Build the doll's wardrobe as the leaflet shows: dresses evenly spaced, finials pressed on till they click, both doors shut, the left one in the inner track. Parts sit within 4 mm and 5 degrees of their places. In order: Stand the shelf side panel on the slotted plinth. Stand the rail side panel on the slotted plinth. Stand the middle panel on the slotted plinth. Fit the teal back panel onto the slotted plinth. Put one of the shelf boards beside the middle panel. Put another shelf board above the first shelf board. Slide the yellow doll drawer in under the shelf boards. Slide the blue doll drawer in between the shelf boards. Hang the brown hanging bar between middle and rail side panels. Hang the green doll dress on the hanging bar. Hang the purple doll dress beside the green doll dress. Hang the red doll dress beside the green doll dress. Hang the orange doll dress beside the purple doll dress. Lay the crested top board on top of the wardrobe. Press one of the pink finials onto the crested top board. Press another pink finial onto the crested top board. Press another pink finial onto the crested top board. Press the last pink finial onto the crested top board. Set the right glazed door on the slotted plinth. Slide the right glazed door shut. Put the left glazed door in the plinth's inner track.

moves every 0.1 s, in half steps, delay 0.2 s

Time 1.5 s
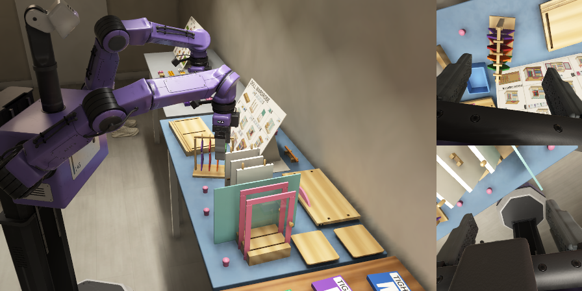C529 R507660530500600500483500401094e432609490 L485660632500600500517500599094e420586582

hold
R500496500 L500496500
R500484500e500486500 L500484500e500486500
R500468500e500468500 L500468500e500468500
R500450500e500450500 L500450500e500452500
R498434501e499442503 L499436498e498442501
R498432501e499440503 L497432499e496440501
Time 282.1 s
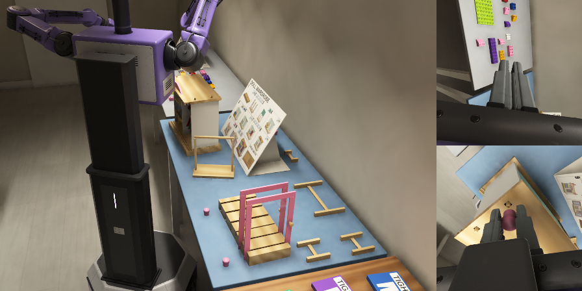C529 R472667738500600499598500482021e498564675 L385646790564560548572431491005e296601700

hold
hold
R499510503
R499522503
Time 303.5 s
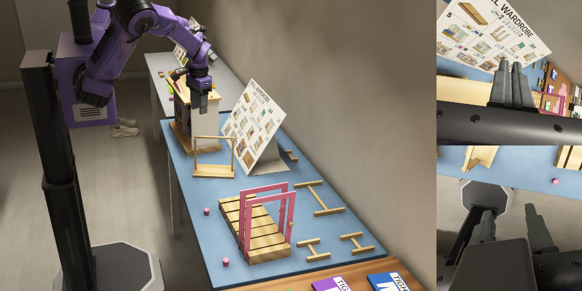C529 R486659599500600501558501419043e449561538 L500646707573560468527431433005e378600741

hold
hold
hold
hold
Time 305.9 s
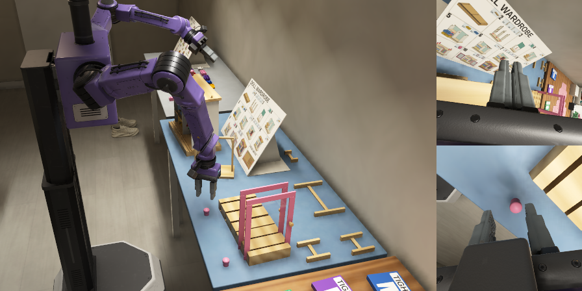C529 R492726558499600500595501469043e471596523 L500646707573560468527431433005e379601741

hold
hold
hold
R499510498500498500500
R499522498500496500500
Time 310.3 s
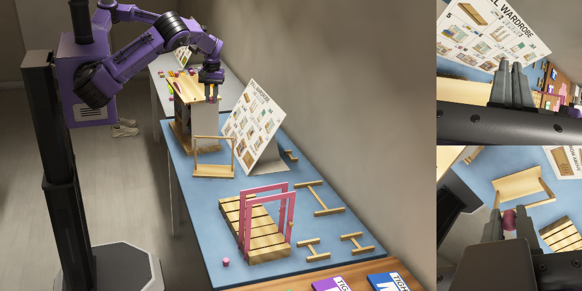C529 R496667644500600499598500482021e467580570 L500646707573560468527431433005e379601741

R505504614
R504528575
R503542541
R503536516e503530516
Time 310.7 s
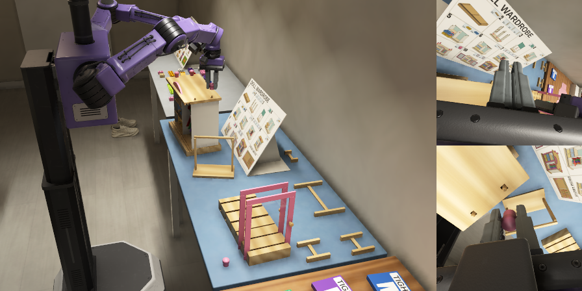C529 R497663666499600499598501483021e463589590 L500646707573560468527431433005e379601741

hold
hold
hold
hold
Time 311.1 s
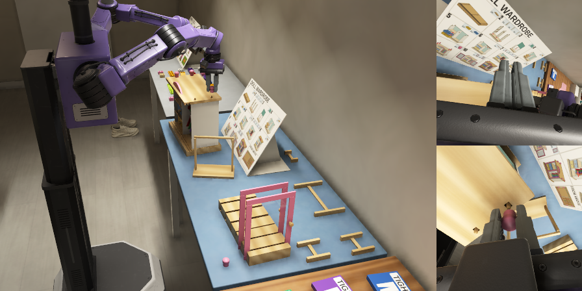C529 R497668669500600500598500483021e462595595 L500646707573560468527431433005e379601741

hold
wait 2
R503500497
hold
R502500499
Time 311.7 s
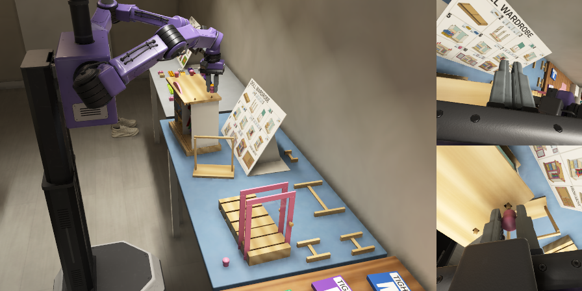C529 R497668669500600500598500482021e462596595 L500646707573560468527431433005e379601741

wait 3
R498502501
R497508503
R497518503
R496526501
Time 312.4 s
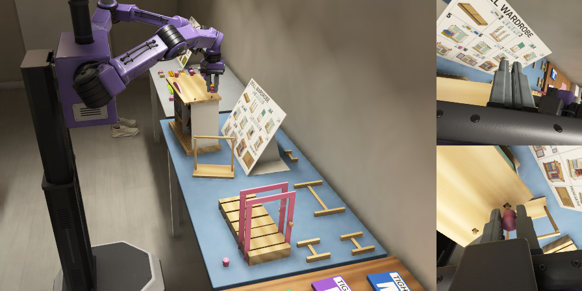C529 R497668669500600500598500482021e462596595 L500646707573560468527431433005e379601741

R498528501
R500528500
R500526500
R500524500
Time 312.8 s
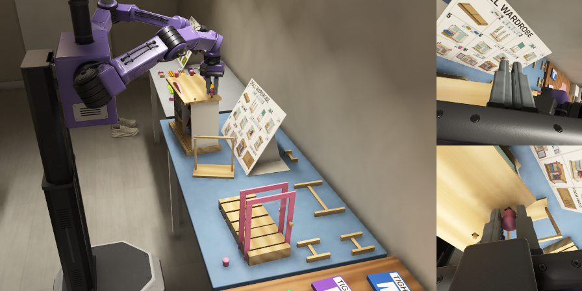C529 R497671670500600500598500483021e462597595 L500646707573560468527431433005e379601741

R499522498
R499526498
hold
hold
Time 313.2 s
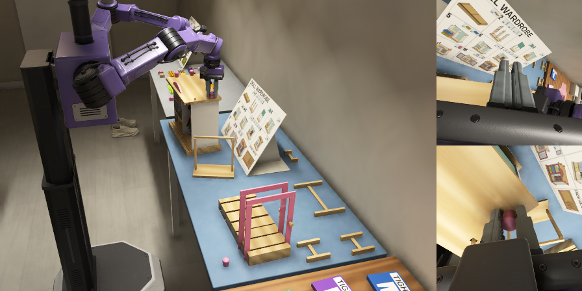C529 R497674670500600500598500482021e463598596 L500646707573560468526431433005e379601741

hold
hold
R500518500
hold
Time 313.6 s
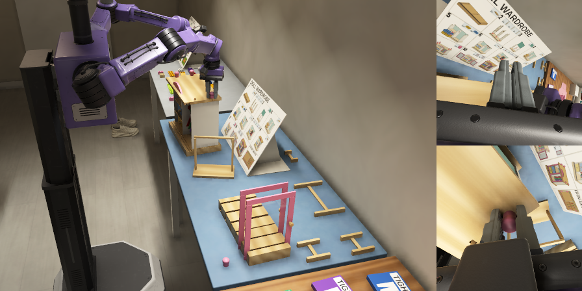C529 R497675670500600501598500482021e463599596 L500646707573560468526431433005e379601741

hold
R500512500
R500506500
R500500500
R500496500
R502494499
hold
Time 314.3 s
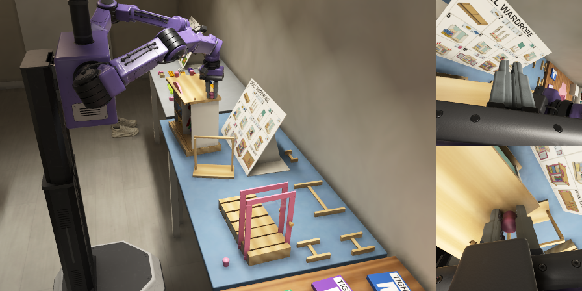C529 R497675670500600500598500482021e463599596 L500646707573560468527431433005e379601741

hold
R499494498
hold
hold
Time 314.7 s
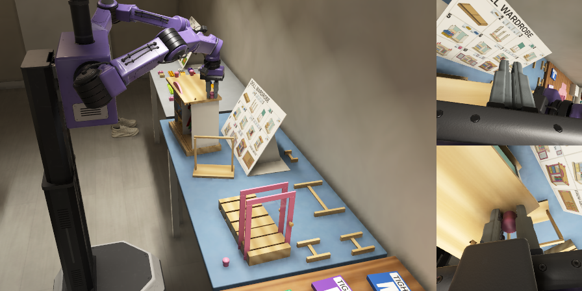C529 R497675670500600500598500483021e463599596 L500646707573560468527431433005e379601741

hold
R499498498
R499500498500502500514
R499502498
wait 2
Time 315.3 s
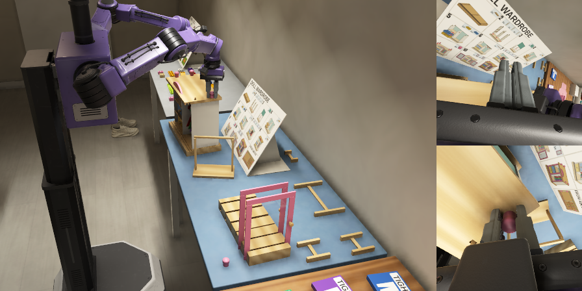C529 R497675670500600500598500482031e463598596 L500646707573560468527431433005e379601741

hold
hold
hold
hold
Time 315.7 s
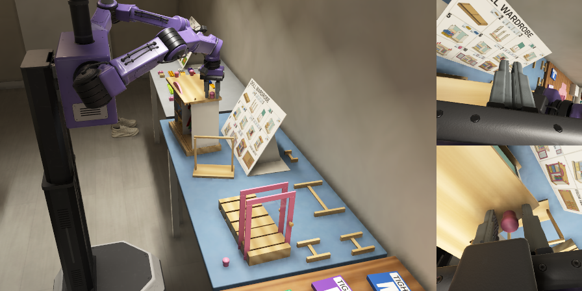C529 R497675670500600500598500482035e463598596 L500646707573560468527431433005e379601741

hold
R500480500
R499460498
R497442486500498500500
R494440464500496500500
R493452422500492500500e517430420
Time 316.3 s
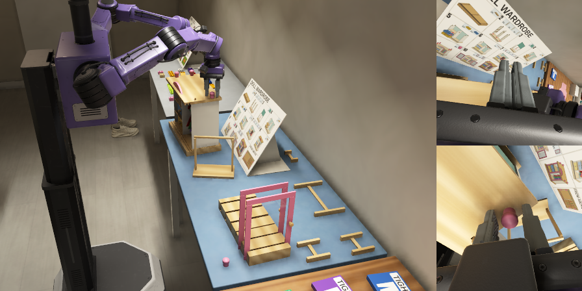C529 R497672670500600500598500482035e462597596 L500646707573560468527431433005e379601741

R488470384500490500508e523420387
R486494351501488502500e525424361
R483516331501488502500e521436349
R482538322501488502500e517454349
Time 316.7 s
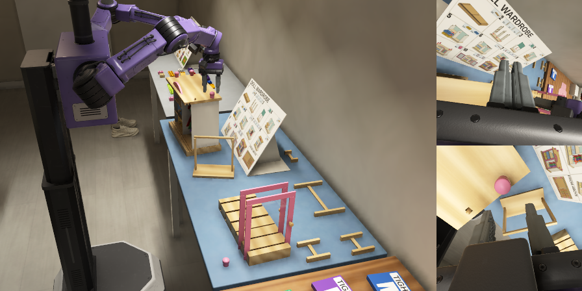C529 R496665658501600500599499485043e464587586 L500647707573560467527431433005e379601741

R482554322498488501500e510470355
R483564324498486501500e506486361
R486570325498486501500e501498365
R487572325499486503500e497508366
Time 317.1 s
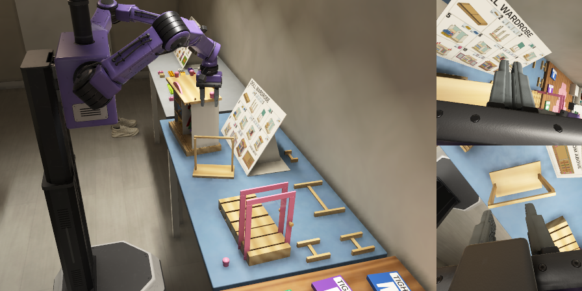C529 R494670631501600501600499492043e468578563 L500646707573560467526431433005e379601741

R488576327499488503500e492516370
R490576326499488503500e486524370
R491576328498488501500e479532370
R491574328498486501500
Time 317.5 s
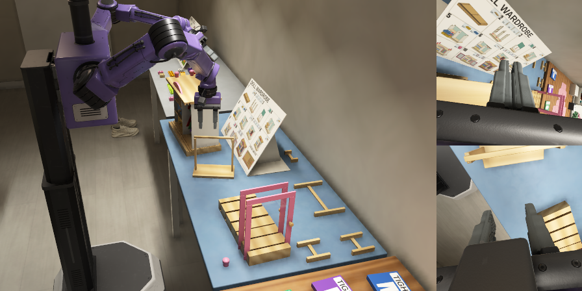C529 R493681604500600501600500499043e468579542 L500646707573560467526431433005e378601741

R489574329498486501500
R488576327498486501500e451552373
R486576327498486501500e440562372
R486576327498488501500
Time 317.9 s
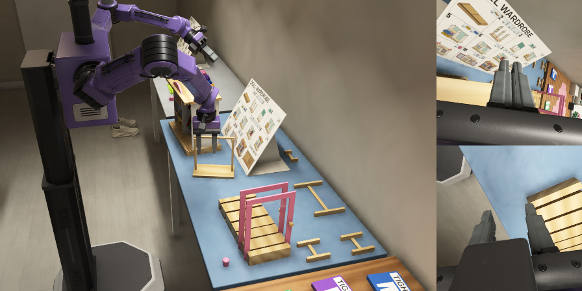C529 R493693578500600501600500506043e464584521 L500646707573560467527431433005e379601741

R484576328498488501500
R486576327498488501500
R491578328497488499500e414570415
R503578328498488501500e425566433
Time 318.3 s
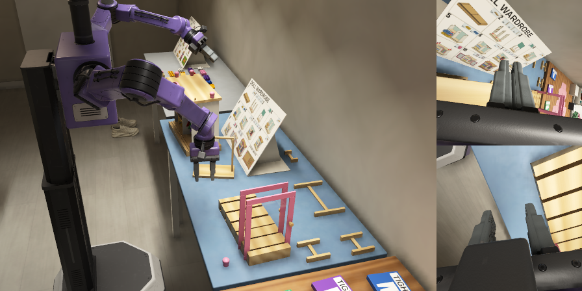C529 R491704551500600501599500513043e454594502 L500646707573560467526431433005e379601741

R517578330498488501500e450550458
R536576332498488501500e472552474
R552572335497490499500
R560564347497492499500e498568488
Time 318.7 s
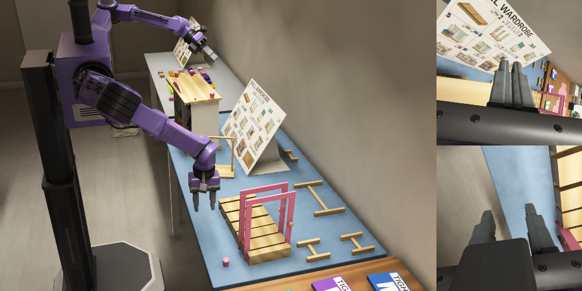C529 R492716526500600501598500519043e442604489 L500646707573560467526431433005e379601741

R563556361497494499500e530544509
R559546381e555522526
R555538406497496499500
R547526438
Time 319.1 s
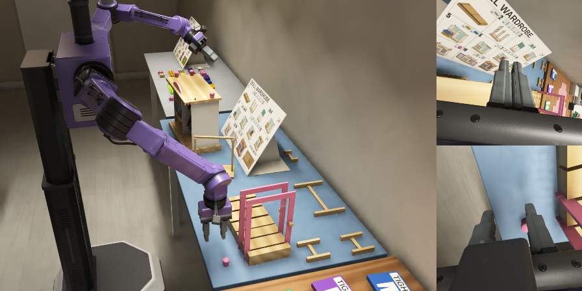C529 R501726503499600501597500523043e441613487 L500646707573560468527431433005e378601741

hold
R516506484
hold
hold
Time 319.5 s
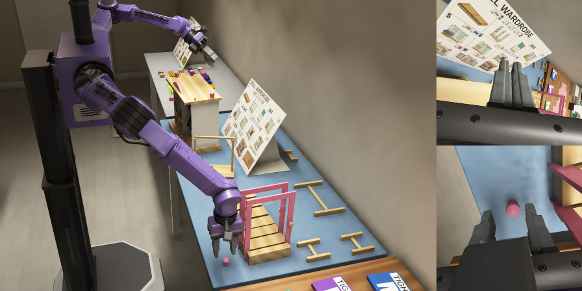C529 R508730493500600500597500525043e449615492 L500647707573560468527431433005e379601741

hold
hold
hold
hold
R498500501
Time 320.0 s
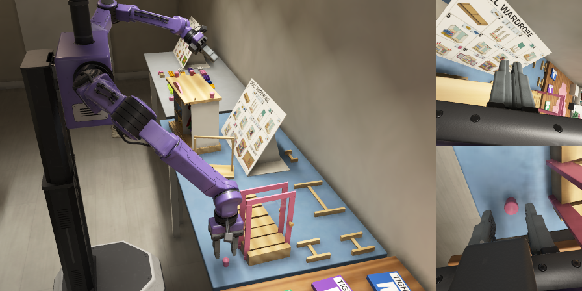C529 R509730493500600500597500525043e450615492 L500646707573560468527431433005e379601741

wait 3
R502516499500498500500
R506534498
R506552500
R504556501
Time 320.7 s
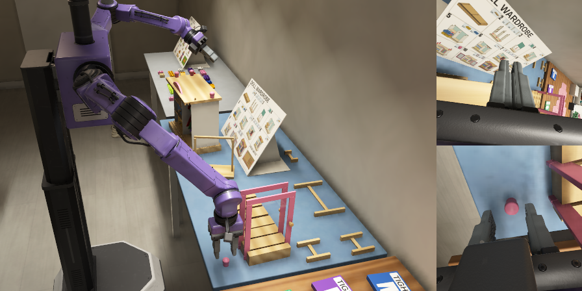C529 R508731493500600500597500525043e450615492 L500646707573560468527431433005e379601741

R503544501
hold
R500510500500500500500
hold
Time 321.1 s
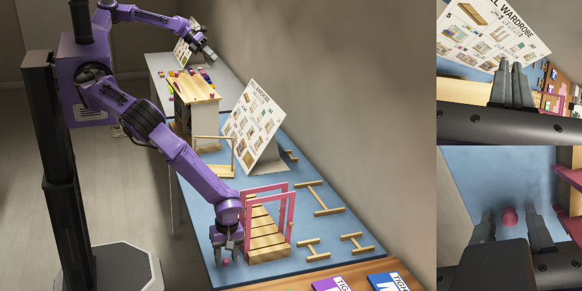C529 R509738493500600500597500526043e455619496 L500646707573560468527431433005e379601741

hold
R500500500500500500460
R500500500500500500460
R500498500500500500474
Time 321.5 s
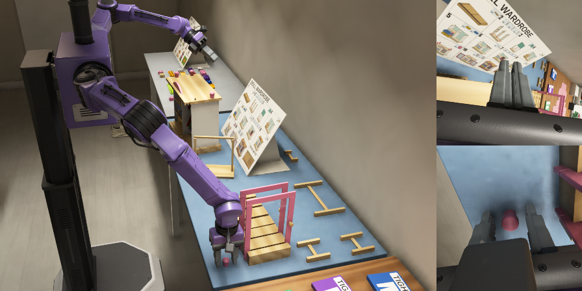C529 R509740493500600500597500526043e456620497 L500646707573560468527431433005e379601741

hold
hold
hold
hold
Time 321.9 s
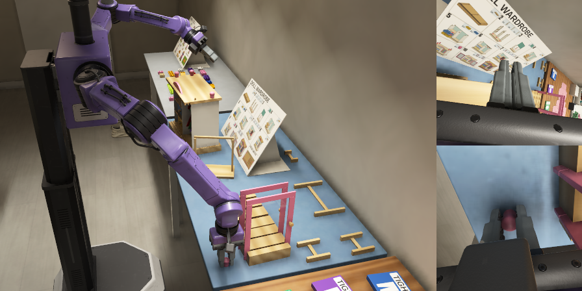C529 R509740493500600500597500526021e456620497 L500646707573560468527431433005e379601741

R500482500
R499460503
R491436511
R482420527e445460463
R471412552e423468454
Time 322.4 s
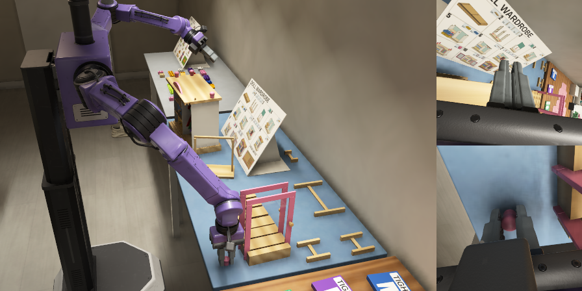C529 R509738493500600500597500526021e455619496 L500646707573560468527431433005e379601741

R462410576e428466461
R459410603500502500500
R457410622
R457410637e503412522
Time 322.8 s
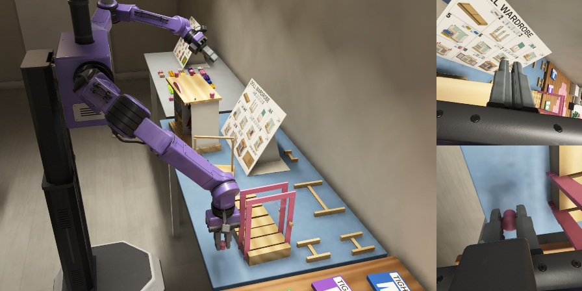C529 R506725499500600500597500526021e445613489 L500646707573560467527431433005e379601741

R461416646499504503500e518414534
R465422653e529424543
R471428659501504502500e541432552
R476432662501506502500e551438563
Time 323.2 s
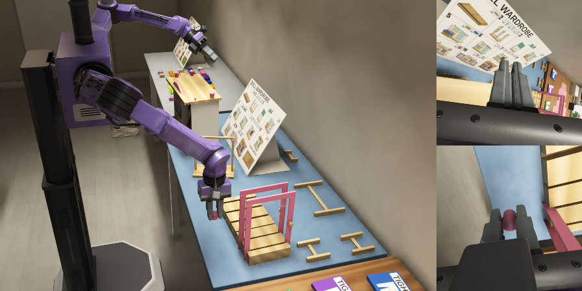C529 R500711519501600500597499525021e443600491 L500646707573560468527431433005e379601741

R478434666e555438574
R480434667501508502500e556436585
R479434670503508501500e555440595
R478432668503510501500e549438602
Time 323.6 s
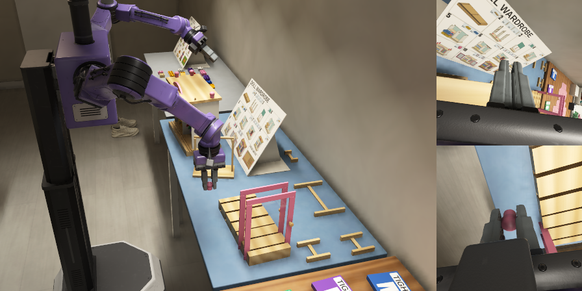C529 R495700543500600499598500522021e449590500 L500646707573560468527431433005e379601741

R477432668503512501500e543442608
R476430666503514501500e536446612
R474430667503514501500e526450616
R476430666503514501500e521456618
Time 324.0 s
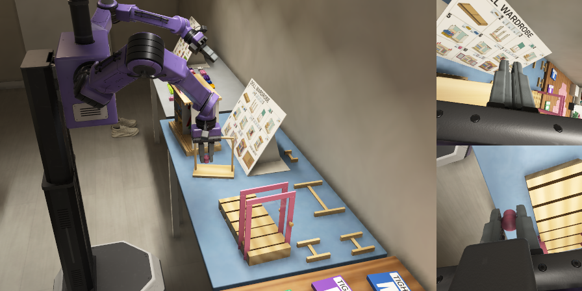C529 R492689568500600499599500517021e457580515 L500646707573560468527431433005e379601741

R477430668503514501500e514462618
R477430668503516501500e509468620
R477430668503516501500e503474621
R477432668503516501500e498480621
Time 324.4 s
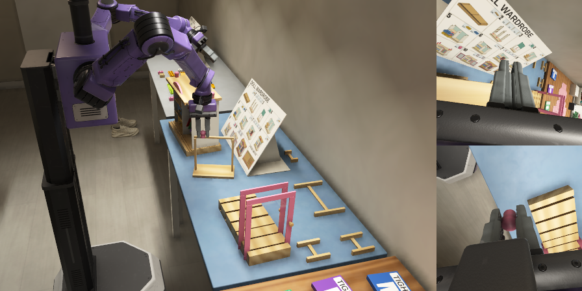C529 R489678593500600499600500509021e460572533 L500646707573560468527431433005e379601741

R475434671503516501500e495488624
R476438673503518501500e492498627
R477446675501518502500e489508630
R477460675503518501500e487522635
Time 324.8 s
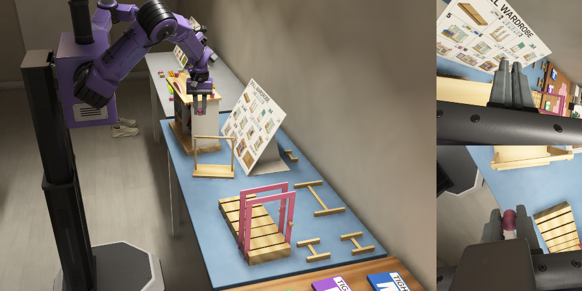C529 R486667618500600499600500500021e460568552 L500646707573560468527431433005e379601741

R477476675503518501500e485536638
R477498658503516501500e487546629
R481518633503514501500e489552611
R486536596503510501500e494548582
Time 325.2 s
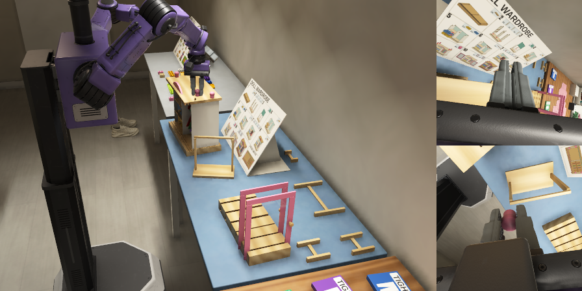C529 R482660644500600499600500490021e457570573 L500646707573560468527431433005e379601741

R492548558e501542554
R495544529502504499500e504528530
R498530511e504516513
Re502506506
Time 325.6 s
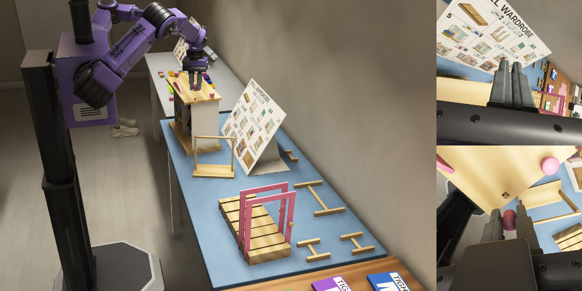C529 R480664662499600499599500484021e456577588 L500646707573560468527431433005e379601741

R498506501
hold
hold
hold
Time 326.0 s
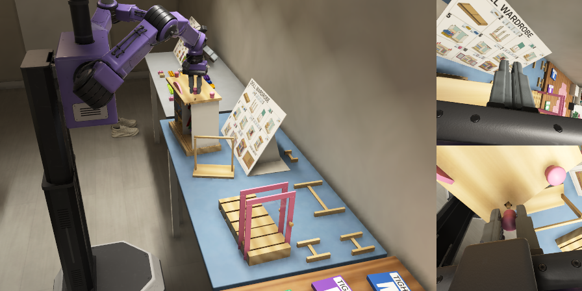C529 R479667663500600500598500483021e456579590 L500646707573560468527431433005e379601741

R500506500
R500512500501500502500
R498522501
R500528500
R500530500
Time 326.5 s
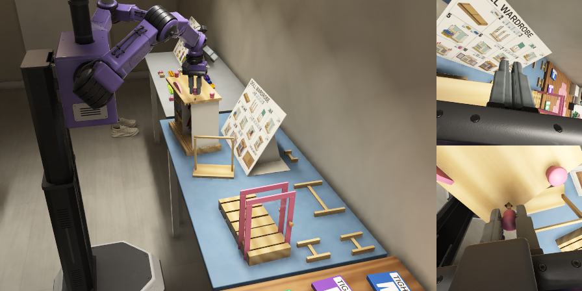C529 R479668663500600500599500483021e457580590 L500646707573560468527431433005e379601741

R500528500
R500526500
R499524498e510514499
R500522500e513518496
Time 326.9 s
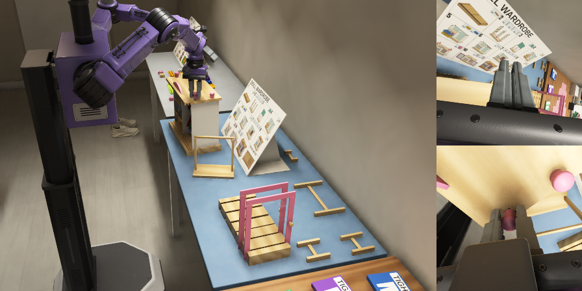C529 R479673663499600500598501483021e457582591 L500646707573560468527431433005e379601741

R500524500e515520495
R500524500500500500500e512518498
hold
hold
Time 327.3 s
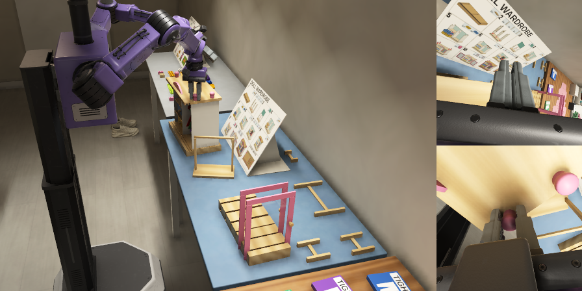C529 R479674663500600501598500483021e459584590 L500646707573560468526431433005e379601741

hold
R501516497
hold
hold
R501512497
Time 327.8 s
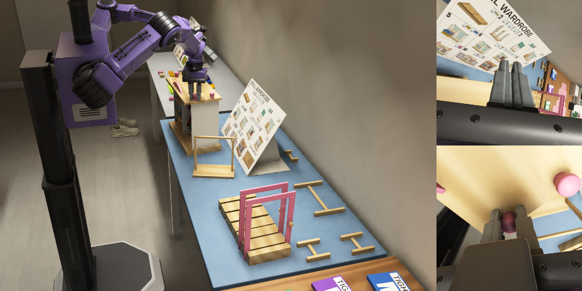C529 R479675663500600501598500483021e460584590 L500646707573560468526431433005e379601741

R500506500
R500500500
R500496500
hold
hold
